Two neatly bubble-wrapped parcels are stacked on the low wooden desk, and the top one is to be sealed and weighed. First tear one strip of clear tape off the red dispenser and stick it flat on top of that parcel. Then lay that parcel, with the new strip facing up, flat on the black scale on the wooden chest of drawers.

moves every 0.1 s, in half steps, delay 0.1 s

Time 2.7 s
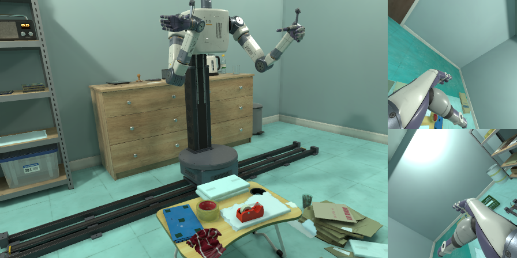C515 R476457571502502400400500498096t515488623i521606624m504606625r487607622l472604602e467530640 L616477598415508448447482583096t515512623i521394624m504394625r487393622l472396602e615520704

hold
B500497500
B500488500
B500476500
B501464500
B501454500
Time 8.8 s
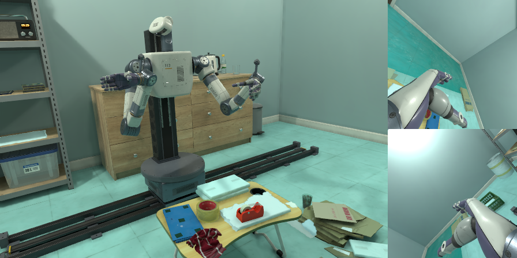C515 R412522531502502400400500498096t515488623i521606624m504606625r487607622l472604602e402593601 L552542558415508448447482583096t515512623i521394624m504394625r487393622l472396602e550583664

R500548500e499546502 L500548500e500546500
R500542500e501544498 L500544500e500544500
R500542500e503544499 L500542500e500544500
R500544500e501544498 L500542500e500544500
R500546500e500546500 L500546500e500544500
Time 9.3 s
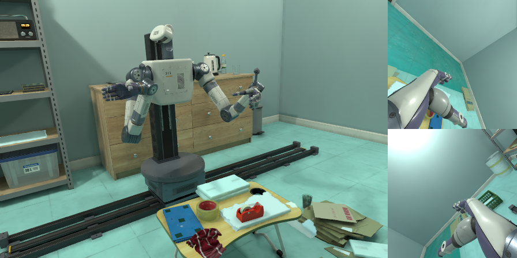C515 R412534531502502400400500498096t515488623i521606624m504606625r487607622l472604602e402604601 L552553558415508448447482583096t515512623i521394624m504394625r487393622l472396602e550594664

R500546500e500546500 L500546500e500546500
R500544500e501546498 L500546500e500546500
R500544500e501546498 L500544500e500544500
R500544500e501544498 L500544500e500544500
R500546500e499546502 L500546500e500544500
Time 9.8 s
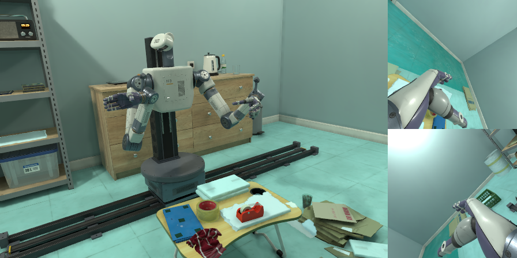C515 R412545531502502400400500498096t515488623i521606624m504606625r487607622l472604602e402616601 L552565558415508448447482583096t515512623i521394624m504394625r487393622l472396602e550605664

R500546500e500544500 L500544500e500544500
R500540500e502542494 L500540500e503544499
R500534500e505540487 L500534500e504540495
R500526500e507532488 L500528500e503534497
R500520500e504522495 L500520500e501524498
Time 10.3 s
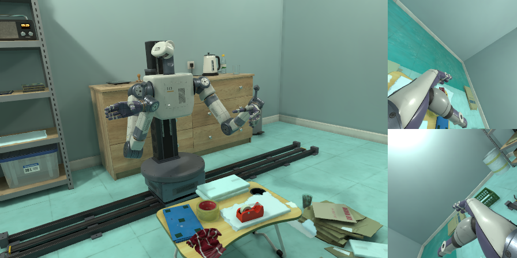C515 R412555531502502400400500498096t515488623i521606624m504606625r487607622l472604602e402627600 L552575558415508448447482583096t515512623i521394624m504394625r487393622l472396602e551616664

R500512500e500512500 L500510500e500512500
L500506500
hold
hold
hold
R500504500 L500504500
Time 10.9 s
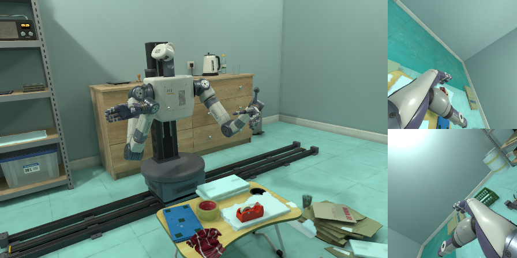C515 R412557531502502400400500498096t515488623i521606624m504606625r487607622l472604602e403630600 L552577558415508448447482583096t515512623i521394624m504394625r487393622l472396602e551620664

R500512500e500512500 L500512500e500512500
R500524500e501524498 L500524500e500524500
R501536498e501538498 L500536500e500538500
R500546500e499544504 L500544500e499544502
R500556500e496550511 L500554500e497548503
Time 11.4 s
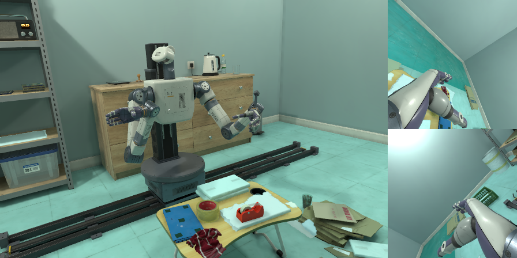C515 R412563531502502400400500498096t515488623i521606624m504606625r487607622l472604602e402634600 L552582558415508448447482583096t515512623i521394624m504394625r487393622l472396602e551624664

R500554500e496548509 L500554500e497548503
R500552500e497548507 L500554500e497548503
R500546500e499546502 L500548500e499546502
R500546500e499546502 L500548500e500546500
R500542500e501544496 L500542500e501544498
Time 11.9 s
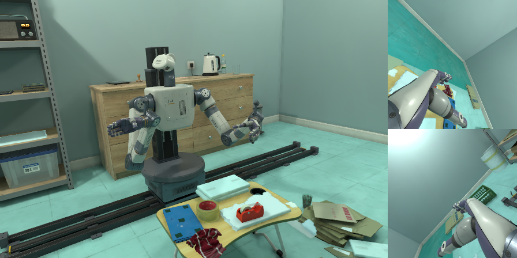C515 R412576531502502400400500498096t515488623i521606624m504606625r487607622l472604602e402646602 L552596558415508448447482583096t515512623i521394624m504394625r487393622l472396602e550636665

R500544500e501544498 L500542500e501544498
R500546500e500544500 L500544500e500544500
R500544500e500544500 L500544500e500544500
R500542500e501544498 L500544500e500544500
R500542500e501544498 L500542500e500544500
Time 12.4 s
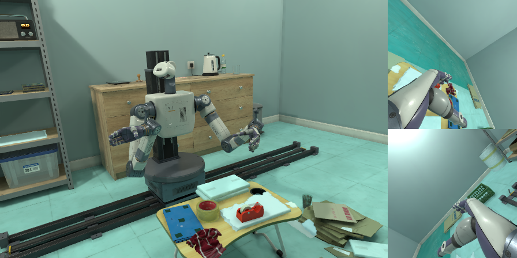C515 R412587531502502400400500498096t515488623i521606624m504606625r487607622l472604602e402657602 L552607558415508448447482583096t515512623i521394624m504394625r487393622l472396602e550647665

R500544500e501544498 L500544500e500544500
R500546500e500546500 L500546500e500544500
R500544500e501544498 L500544500e500544500
R500546500e499546502 L500546500e500546500
R500544500e503544499 L500544500e500544500
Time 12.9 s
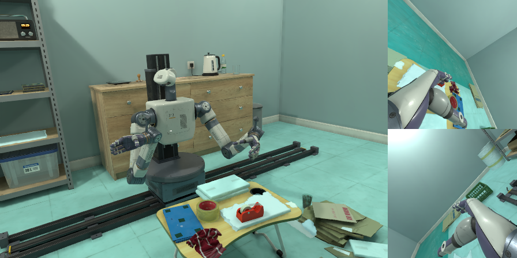C515 R412598531502502400400500498096t515488623i521606624m504606625r487607622l472604602e402669601 L552618558415508448447482583096t515512623i521394624m504394625r487393622l472396602e550658664

R500540500e504544495 L500540500e503544499
R500530500e506538485 L500530500e506538496
R500518500e505524487 L500518500e503526497
hold
R500502500 L500502500
